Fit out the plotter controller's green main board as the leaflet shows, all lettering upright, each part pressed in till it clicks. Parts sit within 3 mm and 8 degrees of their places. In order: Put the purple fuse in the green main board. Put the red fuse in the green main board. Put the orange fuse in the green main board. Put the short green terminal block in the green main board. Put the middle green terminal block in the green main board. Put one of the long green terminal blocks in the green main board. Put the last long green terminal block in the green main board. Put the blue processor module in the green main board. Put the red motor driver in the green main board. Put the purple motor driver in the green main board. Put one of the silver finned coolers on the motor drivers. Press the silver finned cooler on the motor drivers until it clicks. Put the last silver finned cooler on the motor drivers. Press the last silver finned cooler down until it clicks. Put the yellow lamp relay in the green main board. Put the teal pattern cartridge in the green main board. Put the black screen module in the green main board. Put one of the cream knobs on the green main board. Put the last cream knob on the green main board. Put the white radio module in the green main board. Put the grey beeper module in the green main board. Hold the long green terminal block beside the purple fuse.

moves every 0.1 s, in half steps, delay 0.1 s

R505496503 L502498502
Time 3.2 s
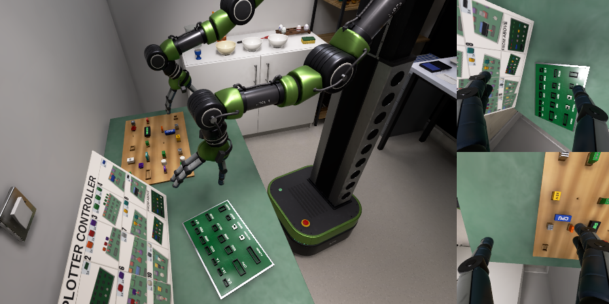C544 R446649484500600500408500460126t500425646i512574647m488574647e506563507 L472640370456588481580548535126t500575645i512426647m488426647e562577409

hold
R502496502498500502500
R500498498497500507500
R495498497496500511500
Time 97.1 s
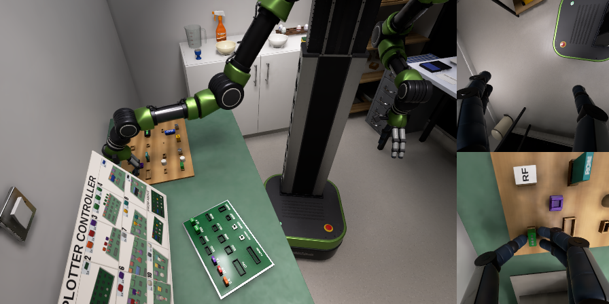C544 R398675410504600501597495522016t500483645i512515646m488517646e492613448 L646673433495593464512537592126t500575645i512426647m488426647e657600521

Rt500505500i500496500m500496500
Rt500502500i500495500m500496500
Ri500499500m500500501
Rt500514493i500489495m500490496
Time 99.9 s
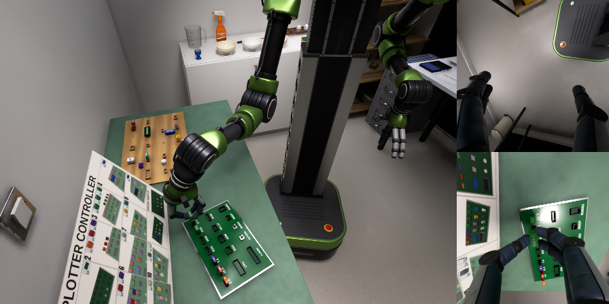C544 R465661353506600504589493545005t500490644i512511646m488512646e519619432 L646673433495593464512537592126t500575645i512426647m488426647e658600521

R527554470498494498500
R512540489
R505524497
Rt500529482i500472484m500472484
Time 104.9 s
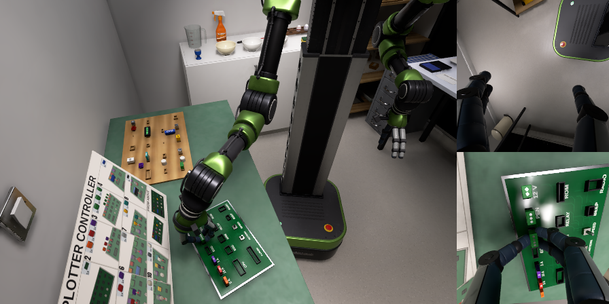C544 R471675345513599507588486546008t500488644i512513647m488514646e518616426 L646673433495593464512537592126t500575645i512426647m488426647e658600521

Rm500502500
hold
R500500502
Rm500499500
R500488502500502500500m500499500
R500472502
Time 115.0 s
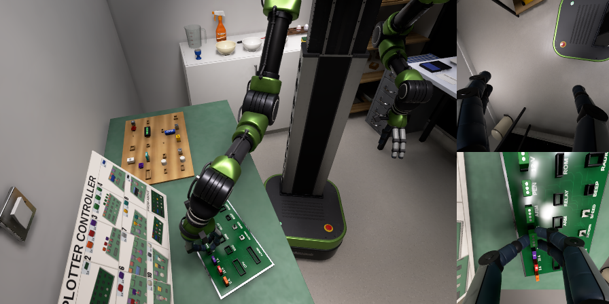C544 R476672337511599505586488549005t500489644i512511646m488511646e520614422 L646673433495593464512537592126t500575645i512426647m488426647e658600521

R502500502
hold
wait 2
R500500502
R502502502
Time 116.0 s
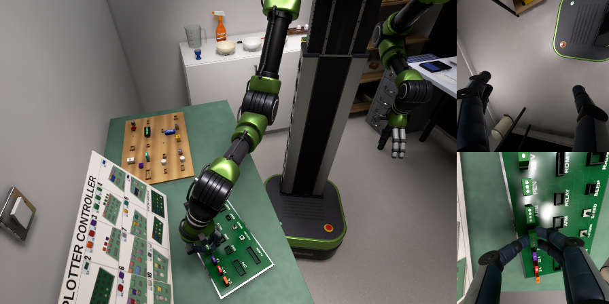C544 R476673336512599506586487549005t500489644i512511646m488511646e519614421 L646673433495593464512537592126t500575645i512426647m488426647e658600521

R502518502
R501522504
R500524502
R502528502
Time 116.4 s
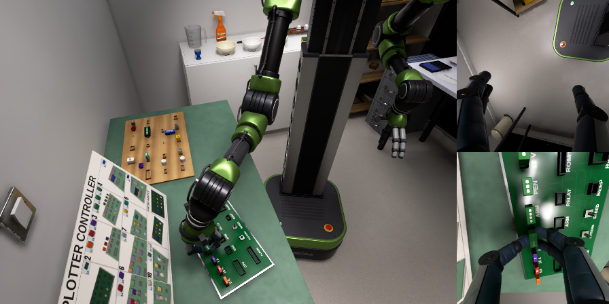C544 R476674336511599505586487549005t500489644i512511646m488511645e519613421 L647673433495593464512537592126t500575645i512426647m488426647e658600521

hold
Rt500531479i500473485m500474486
hold
hold
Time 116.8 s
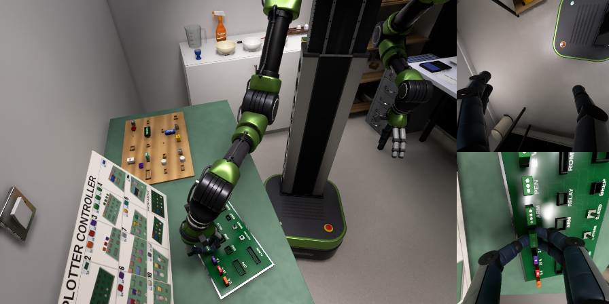C544 R476675336511599505586488549005t500489643i512511646m488511646e519613421 L647673433495593464512537592126t500575645i512426647m488426647e658600521

R503518504
Rt500529482i500473486m500474487
R503510504t500515493i500486495m500487495
R503498504t500499500i500499500m500499500
R503494504t500499500i500501500m500501500
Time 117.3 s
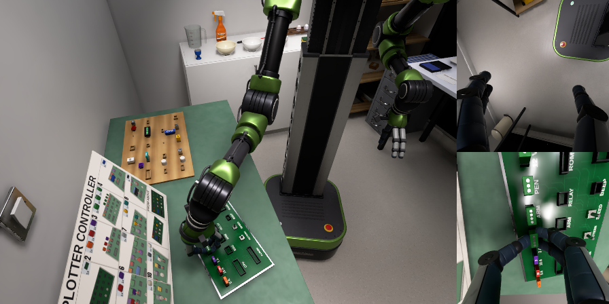C544 R476676336512599505586487549006t500489643i512512646m488512646e519613421 L647673433495593464512537592126t500575645i512426647m488426647e658600521

Rt500499500i500502500m500502500
hold
hold
Rt500501499
hold
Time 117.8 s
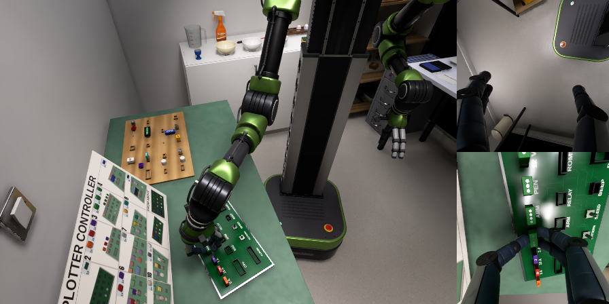C544 R476675336512599506586487549011t500487643i512514646m488514646e519614421 L646673433495593464512537592126t500575645i512426647m488426647e658600521

R502494502
R500478502500502500500t500502499
R499462506500508500500t500497500i500506500m500505500
R491448528500526500500t500493501i500507500m500506500
R483444558498546502500t500491502
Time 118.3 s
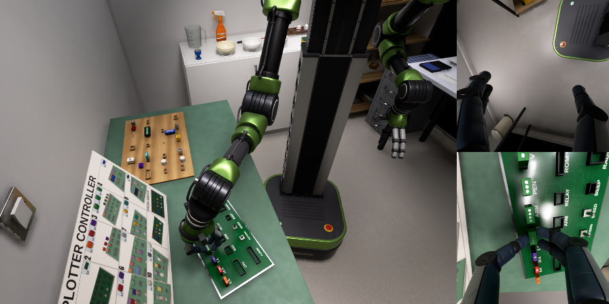C544 R476673337512599506587487548012t500486643i512515646m488515646e519614421 L646673433495593464512537592126t500575645i512426647m488426647e658600521

R468452596499562504500t500494502m500504501
R456464627499568504500
R447478652501566504500
R444486664500562502500
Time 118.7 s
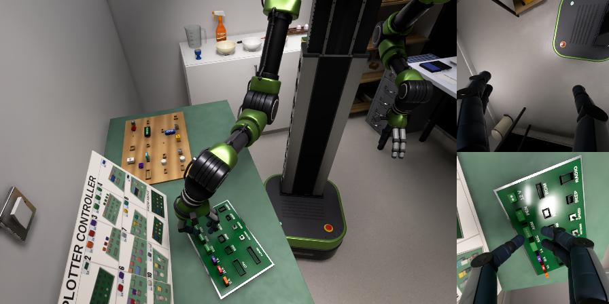C544 R472665349511599501597489522026t500478645i512521646m488521647e520618429 L646673433495593464512537592126t500575645i512426647m488426647e658600521

R443492671502556502500
R443494673502552502500
R444496675503550504500
R444498675503548504500
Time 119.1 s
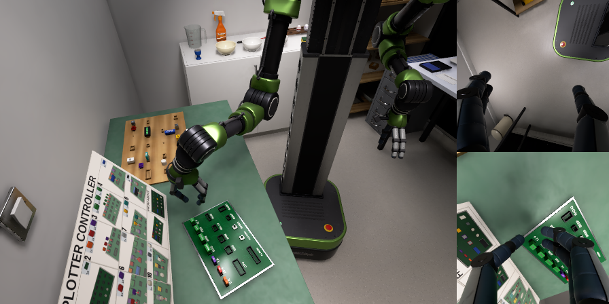C544 R462663375510599497599490489026t500478645i512521646m488521647e523624444 L646673433495593464512537592126t500575645i512426647m488426647e658600521

R441498673503546504500
R441498673502544502500
R441498673502544502500
R441500673504544501500
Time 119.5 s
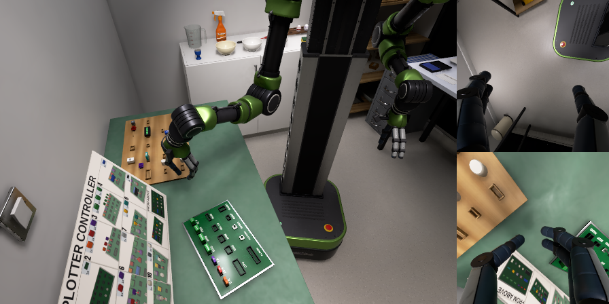C544 R453663402508600495593491464026t500478645i512521646m488521647e526627455 L646673433495593464512537592126t500575645i512426647m488426647e658600521

R443500673504546501500
R443500671505546503500
R443502673505548503500
R441502671505550503500
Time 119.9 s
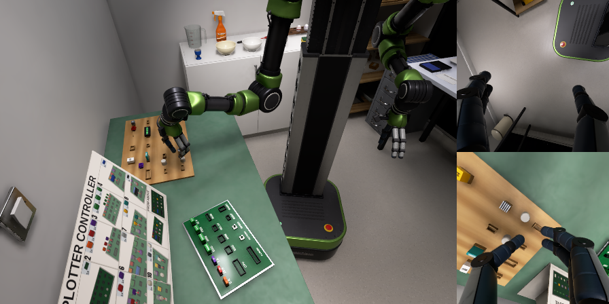C544 R443663429506600495581492442027t500478645i512521646m488521647e527628462 L646673433495593464512537592126t500575645i512426647m488426647e658600521

R441502671505556503500
R442504667505560503500
R447506652504564501500
R455510632504564501500
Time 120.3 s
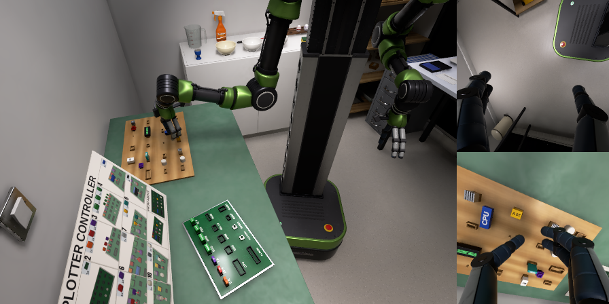C544 R433663456504600495561494421027t500478645i512521646m488521647e524627464 L646673433495593464512537592126t500575645i512426647m488426647e658600521

R468518596506560501500
R478522564506550501500
R491522535504532501500
R495516515
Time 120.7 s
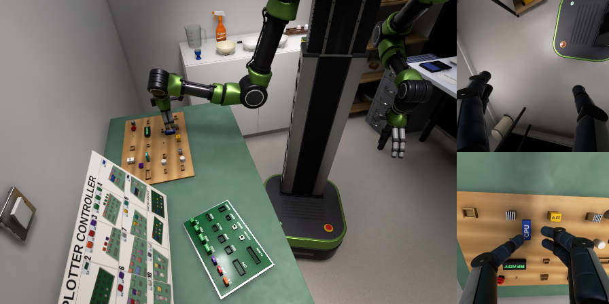C544 R427666474502600496531495405027t500478645i512521646m488521647e516626466 L646673433495593464512537592126t500575645i512426647m488426647e658600521

hold
R500504502
hold
R502500500
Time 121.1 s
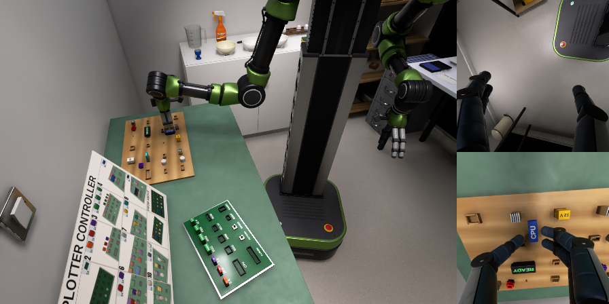C544 R426668476501600496525496403027t500478645i512521646m488521647e515625467 L646673433495593464512537592126t500575645i512426647m488426647e658600521

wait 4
R504498497
hold
hold
R502500498
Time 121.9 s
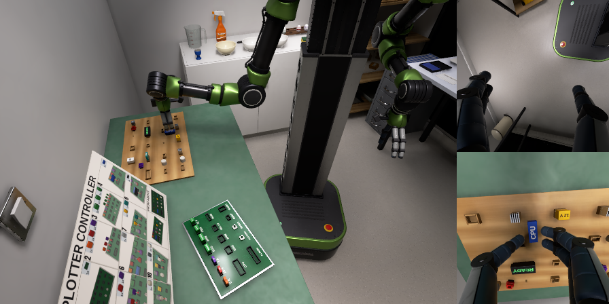C544 R426668476501600496525496403027t500478645i512521646m488521647e515625466 L646673433495593464512537592126t500575645i512426647m488426647e658600521

hold
hold
hold
R500506500500502500500
R500516498
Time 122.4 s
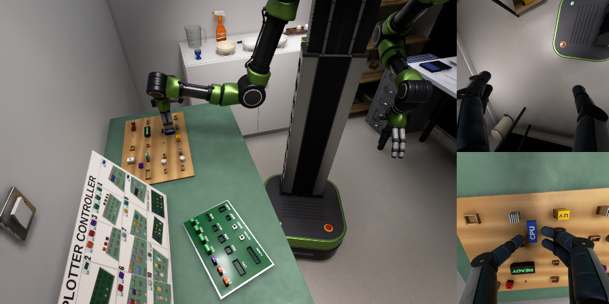C544 R426669476501600496525496403027t500478645i512521646m488521647e515625466 L646673433495593464512537592126t500575645i512426647m488426647e658600521

R498524498500504500500
R497526496500504500500
R500526498
R500526498t500503500i500497500m500495499
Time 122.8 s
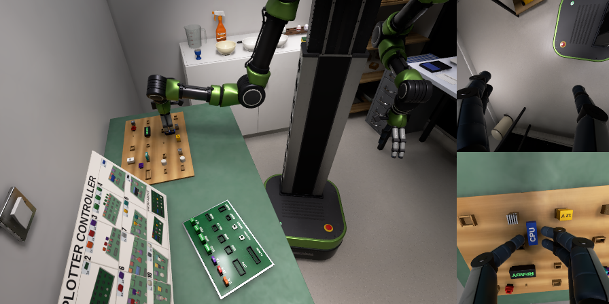C544 R426672475501600496523496403027t500478645i512521646m488521647e515625466 L646673433495593464512537592126t500575645i512426647m488426647e658600521

R502522500t500504500i500496500m500494499
R502516500t500504500m500495500
R502510500t500504500i500496500m500496500
Rt500504500i500496500m500496500
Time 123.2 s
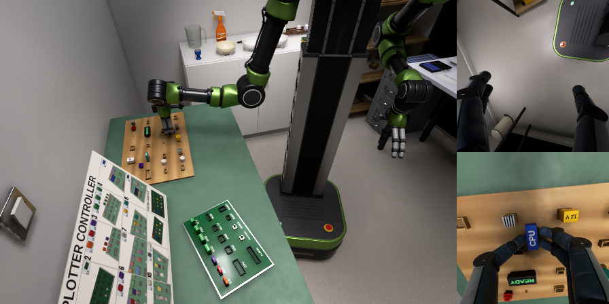C544 R426676475501600496522496403019t500481645i512518646m488517646e515625466 L646673433495593464512537592126t500575645i512426647m488426647e658600521

Rt500504500i500496500m500495500
Rt500501500i500501500m500499500
Rt500513494i500490496m500490496
Rt500526486i500480491m500480490
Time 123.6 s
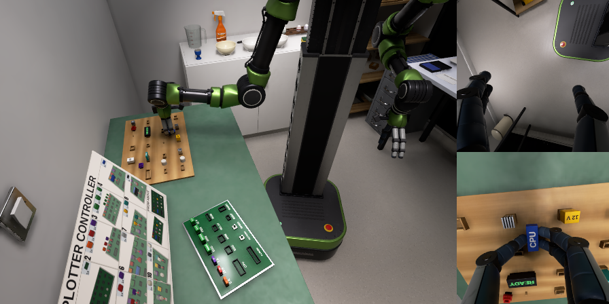C544 R426676475501600496522496403016t500483646i512516647m488515647e515625466 L646673433495593464512537592126t500575645i512426647m488426647e658600521

Rt500534478i500473486m500472485
Rt500532480
Rt500531481i500472486
Rt500530482m500472485
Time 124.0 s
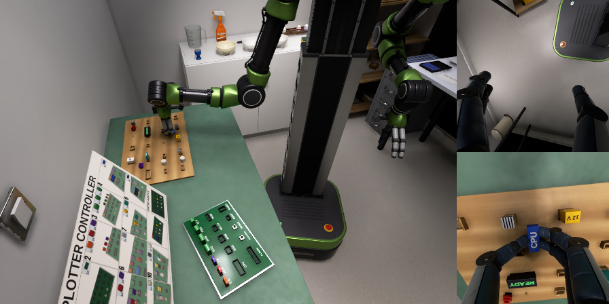C544 R426677475501600496522496403011t500487643i512515646m488514646e515625466 L646673433495593464512537592126t500575645i512426647m488426647e658600521

R502490500
R502474500500498502500
R505452493500490500500
R512430479500476500500
R525422450500458500500
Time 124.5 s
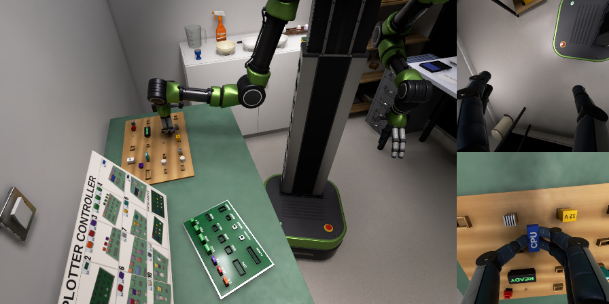C544 R426673475501600497524496403011t500487643i512515646m488514646e515625466 L646673433495593464512537592126t500575645i512426647m488426647e658600521

R542428414498444500500
R558444382498438498500
R569462359498438498500
R575476348500442498500
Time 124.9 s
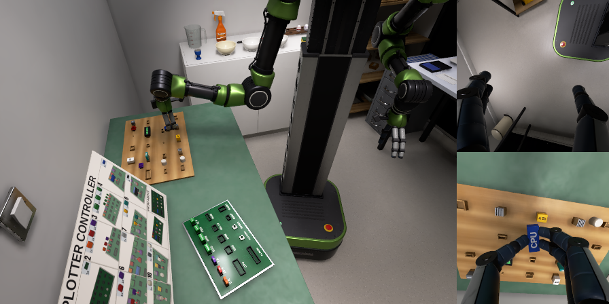C544 R431662464502600496548496413011t500487643i512515646m488514646e521627465 L646673433495593464512537592126t500575645i512426647m488426647e658600521

R576484344500448500500
R576490342498452498500
R578492341498456498500
R578496341498458498500
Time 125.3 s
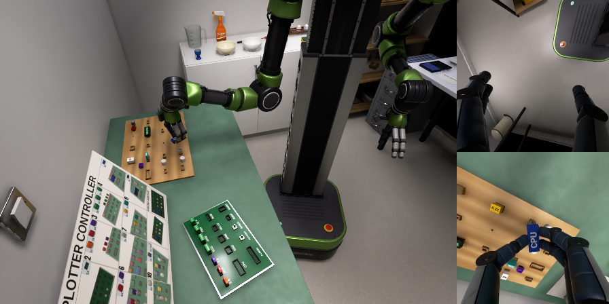C544 R443659439503600498572496431011t500487643i512515646m488514646e528628463 L646673433495593464512537592126t500575645i512426647m488426647e658600521

R578496339498460498500
R578498339498462498500t500529483m500471485
R578498339498462498500
R580500339498462498500
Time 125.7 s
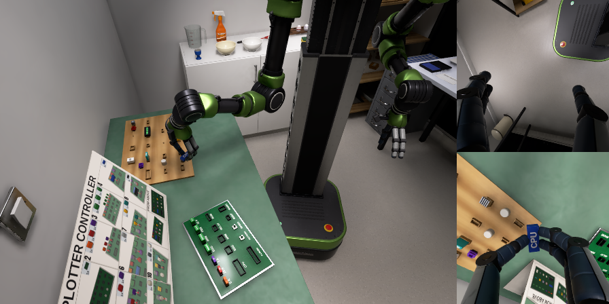C544 R455658414504600498586496449011t500487643i512515646m488514646e530628460 L646673433495593464512537592126t500575645i512426647m488426647e658600521

R577500337498462498500
R579500337497462496500
R577500337497462496500
R577502337498460498500
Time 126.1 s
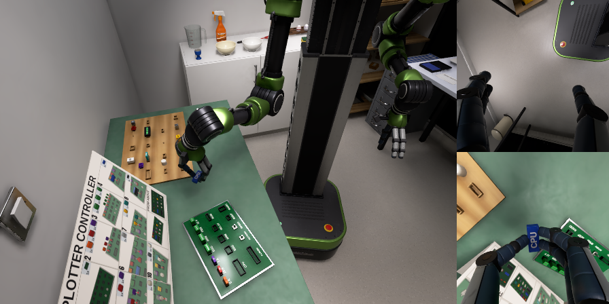C544 R468658388505600499595495469011t500487643i512515646m488514646e528626451 L646673433495593464512537592126t500575645i512426647m488426647e658600521

R577502337498460498500
R577504337498458498500
R577504337498454498500
R578508339498450498500
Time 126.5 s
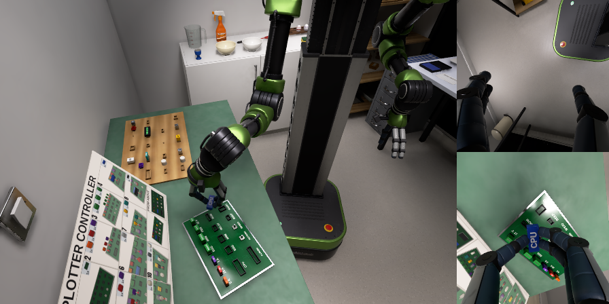C544 R480659362506600500599494491011t500487643i512515646m488514646e527623438 L646673433495593464512537592126t500575645i512426647m488426647e658600521

R576512342498444498500
R573522355498440498500
R562536373498438498500
R548548405498442498500
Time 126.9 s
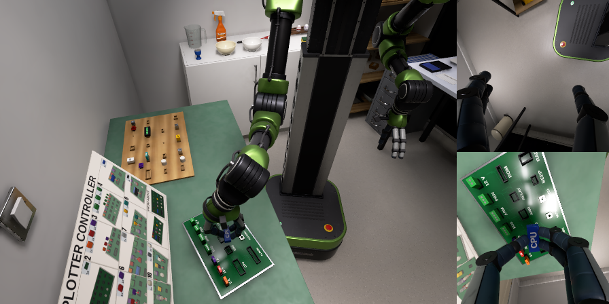C544 R492661337506600502598493520011t500487643i512515646m488514646e528616422 L646673433495593464512537592126t500575645i512426647m488426647e658600521

R528556439498454498500
R514552471498468498500
R506540489t500529484i500472485m500471484
R502522498
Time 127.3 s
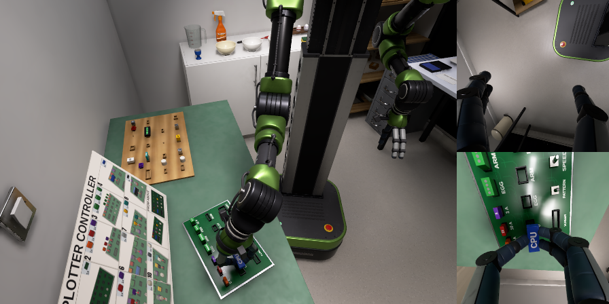C544 R498669324506600504588492546011t500487643i512515646m488514646e528611415 L647673433495593464512537592126t500575645i512426647m488426647e658600521

R500510500 L500500502
hold
hold
hold
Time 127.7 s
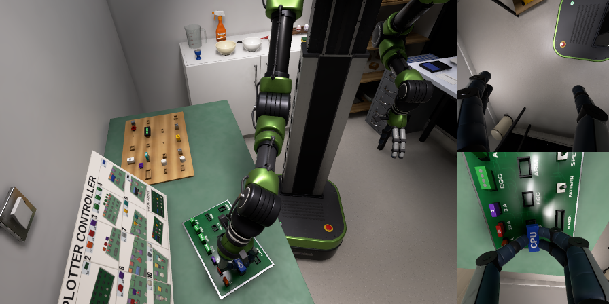C544 R499672324506600504587492549011t500486644i512515646m488514646e528611415 L646673433495593464512537592126t500575645i512426647m488426647e658600521

hold
hold
hold
R499498504
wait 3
